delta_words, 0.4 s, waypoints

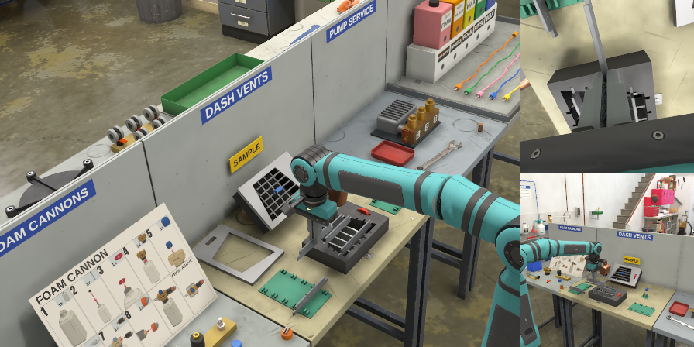R 51 1134 1310, -1 100 -1, -77 0 64, 2. Camera 1234, -5 58 82, 100 8 0

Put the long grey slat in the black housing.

R right 82 down 3 away 52 tipaway 0 close 2
